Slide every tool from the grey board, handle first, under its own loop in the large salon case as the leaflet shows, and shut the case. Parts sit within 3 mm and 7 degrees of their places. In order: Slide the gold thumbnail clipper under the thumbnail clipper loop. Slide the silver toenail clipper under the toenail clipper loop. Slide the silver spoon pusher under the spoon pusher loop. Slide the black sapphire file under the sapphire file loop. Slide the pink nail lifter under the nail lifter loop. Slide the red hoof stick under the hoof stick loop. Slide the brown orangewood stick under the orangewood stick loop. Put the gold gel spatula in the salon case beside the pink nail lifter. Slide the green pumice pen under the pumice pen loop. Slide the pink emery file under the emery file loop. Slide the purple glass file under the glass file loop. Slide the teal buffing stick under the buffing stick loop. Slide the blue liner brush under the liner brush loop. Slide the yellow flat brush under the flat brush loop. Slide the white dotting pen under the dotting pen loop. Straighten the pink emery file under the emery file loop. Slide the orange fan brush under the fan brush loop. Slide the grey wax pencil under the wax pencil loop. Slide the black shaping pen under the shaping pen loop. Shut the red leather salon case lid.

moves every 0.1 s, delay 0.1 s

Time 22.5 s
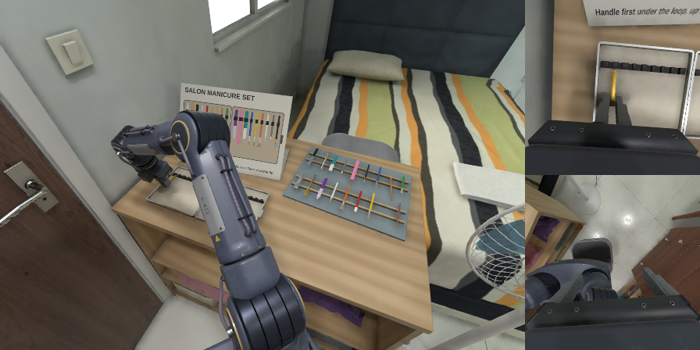C545 R587585197500600500539500408110e515537168 L414655400510597524593500463010e469567348 E567544

hold
L500503499
L500507499501501500500
L501509499
L501507499
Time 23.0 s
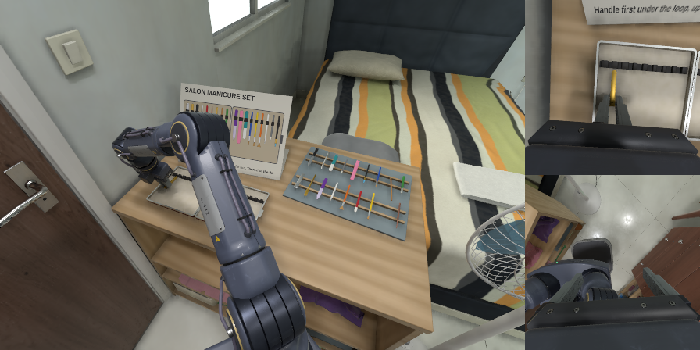C545 R587585197500600500539500408110e515537168 L414657400510596525593500463010e469568348 E567544

L501504500
L501502501
L501501501
L501500502
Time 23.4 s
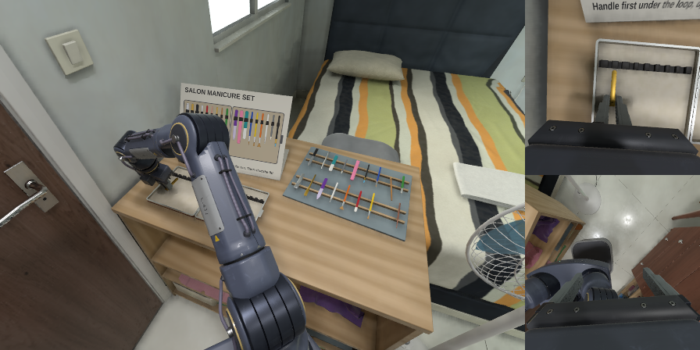C545 R587585197500600500539500408110e515537168 L414659400510596525593500463010e468569348 E567544

L502499503
L503499505
L504499507
L505499510
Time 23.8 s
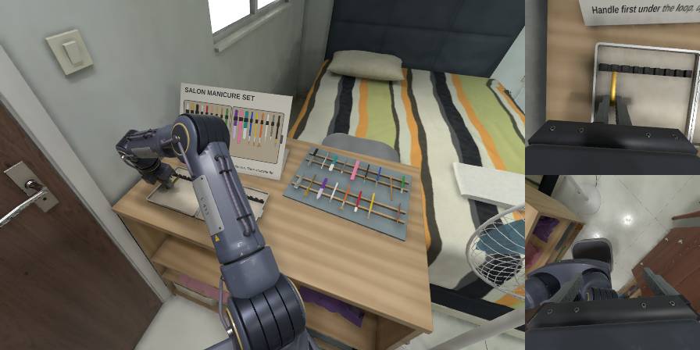C545 R587585197500600500539500408110e515537168 L415660402510596525593500462010e468569349 E567544

L506499513
L507499515
L506499514
L505499511
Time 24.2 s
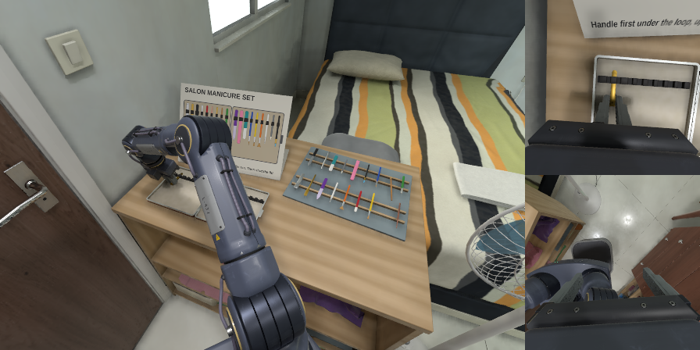C545 R587585197500600500539500408110e515537168 L417660408510596525593500462011e469571351 E567544

L503498506
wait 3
L500499499500500500510
L500499499500500500504
hold
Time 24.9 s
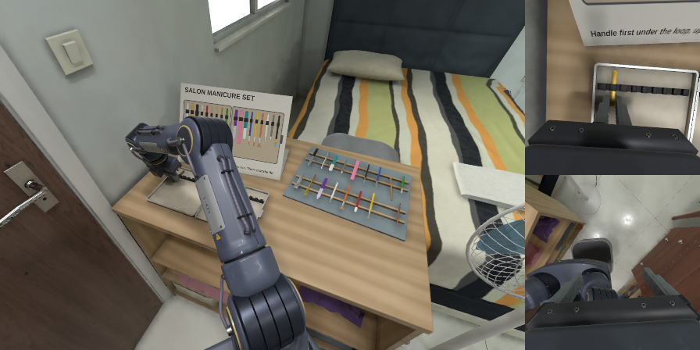C545 R587585196500600500539500408110e515537168 L418660410510596525593500462010e469572352 E567544

hold
hold
hold
L501496500
L501491500
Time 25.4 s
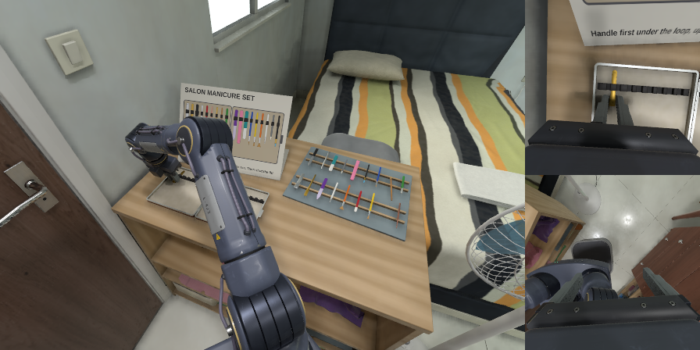C545 R587585196500600500539500408110e515537168 L418659410510596525593500462014e469573352 E567544

L506487499
L514486497
L527486496
L538488494500501500500
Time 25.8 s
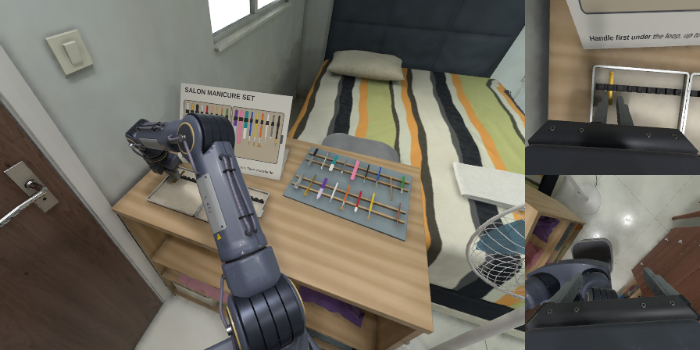C545 R587585196500600500539500408110e515537168 L420655410510596525593500463014e472569350 E567544

L547490494
L551491493500501500500
L552493493
L554494492501501499500
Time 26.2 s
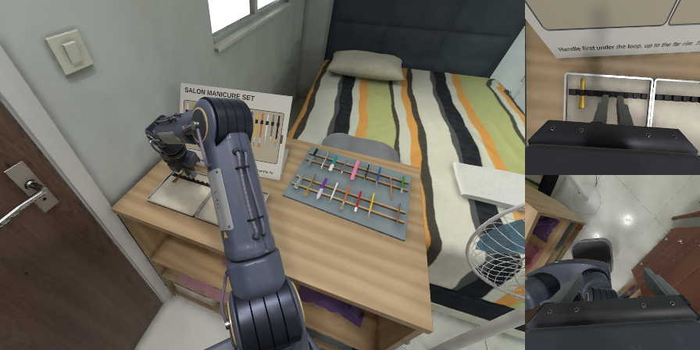C545 R587585197500600500539500408110e515537168 L438651408510596525592500462014e482558345 E567544

L554495492
L553495493500502500500
L553495493
L554496493
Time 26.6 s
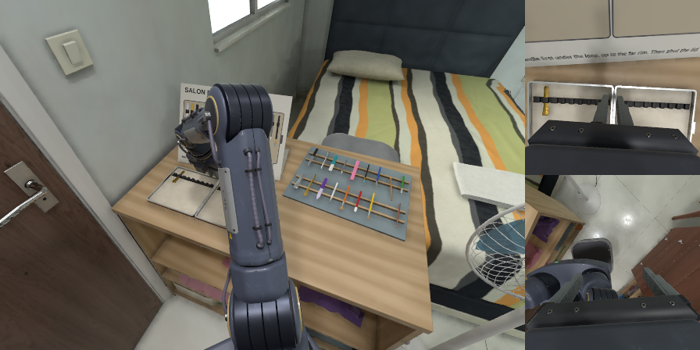C545 R587585197500600500539500408110e515537168 L459650405511596526592500460014e490549337 E567544

L554496493500501499500
L553497494501501499500
L552497494
L553498493500501500500
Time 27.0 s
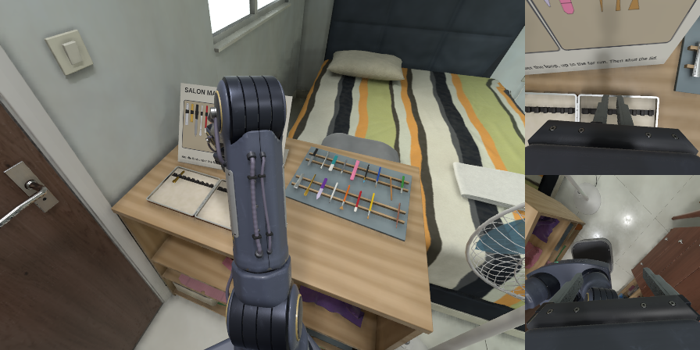C545 R587585197500600500539500408110e515537168 L481648403511596526591500459014e494543330 E567544

L553498493500502500500
L553499494
L553499495501501499500
L554501495
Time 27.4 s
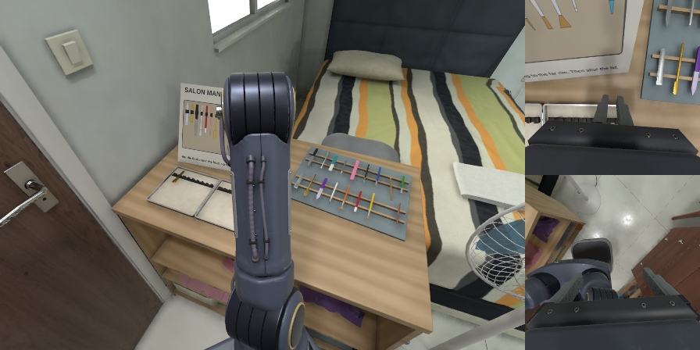C545 R587585197500600500539500408110e515537168 L503648401512596526590501457014e498540326 E567544

L549501495500501499500
L542501497
L530502499500501500500
L519502500
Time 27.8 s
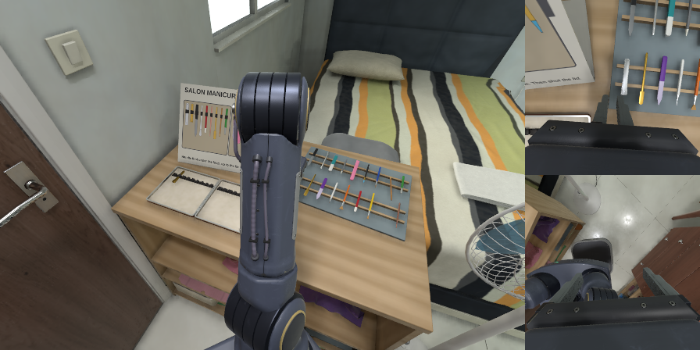C545 R587585197500600500539500408110e515537168 L522649399513596526590500456014e503540326 E567544

L511502500
hold
hold
hold
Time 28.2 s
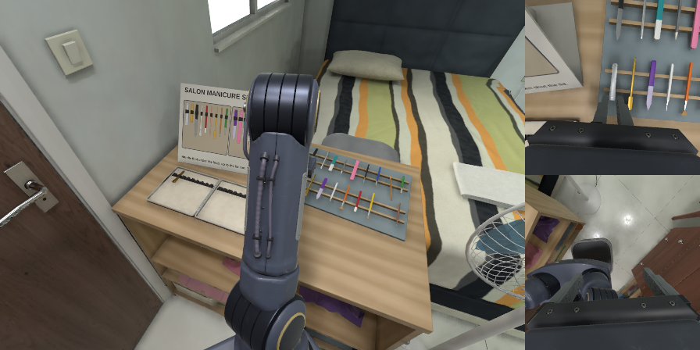C545 R587585197500600500539500408110e515537168 L528650400513596526590500456014e506541327 E567544

hold
hold
hold
L498500499
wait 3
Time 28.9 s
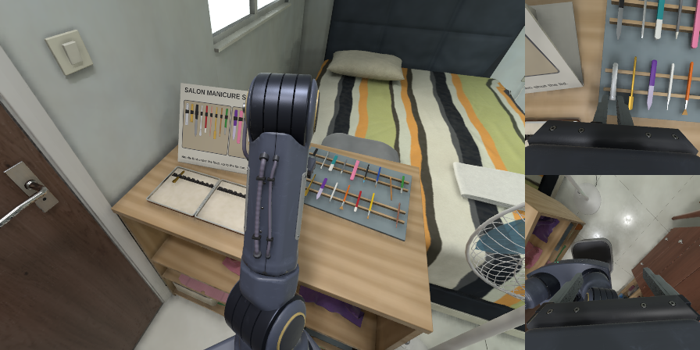C545 R587585197500600500539500408110e515537168 L528650399513596526590500456014e506541327 E567544

L501505502500501500510
L502510504
L502511504
L502507502
L501505500501501499500
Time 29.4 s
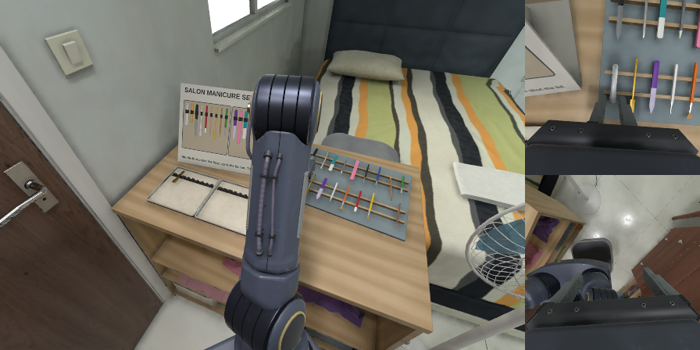C545 R587585197500600500539500408110e515537168 L528653401513596526589500455025e507543330 E567544

L500505500
L499505500500500500500
L500505499
hold
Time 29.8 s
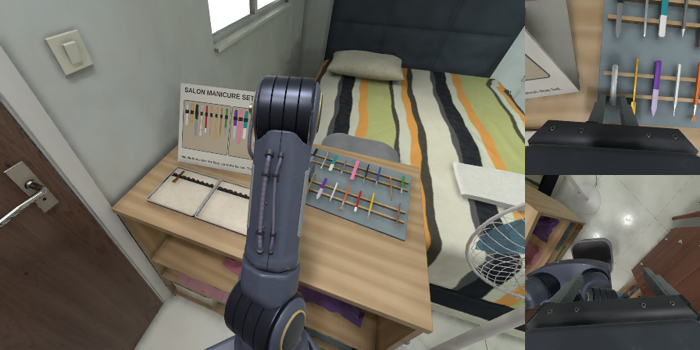C545 R587585197500600500539500408110e515537168 L529655401514595526589500455024e508544332 E567544

hold
hold
L499499499500500500475
hold
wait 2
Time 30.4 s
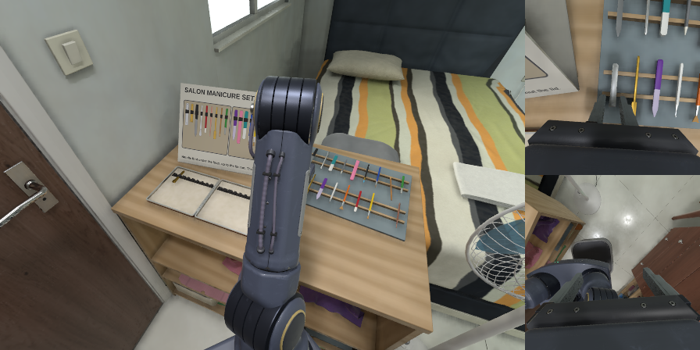C545 R587585197500600500539500408110e515537168 L529656401513596526589500455024e508544332 E567544

hold
hold
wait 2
L500496500
L500491500
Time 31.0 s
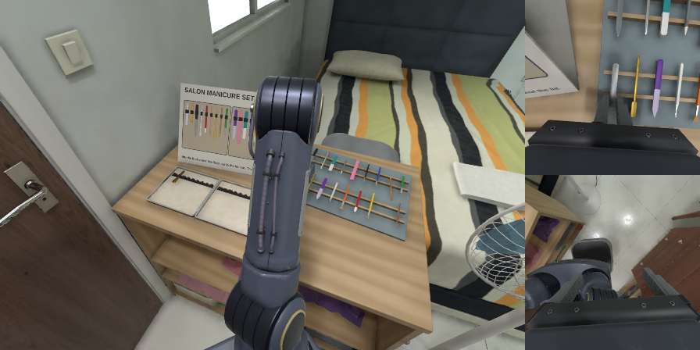C545 R587585197500600500539500408110e515537168 L529656401513596526589500455012e508544332 E567544

L494487497
L485487493
L471489489500499500500
L459492486
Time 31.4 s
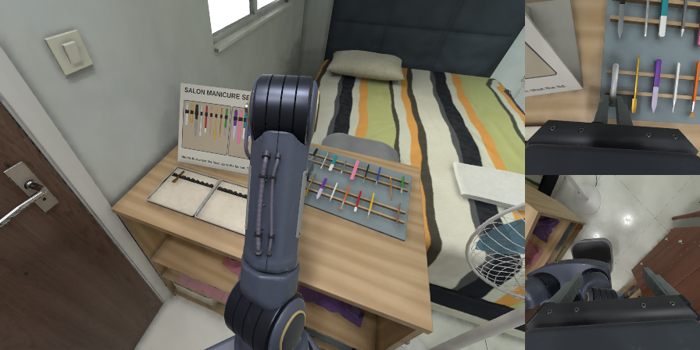C545 R587585197500600500539500408110e515537168 L526652400513596526589500455012e505542329 E567544

L450493485499499500500
L445495486499498500500
L443496487
L444497489499499501500
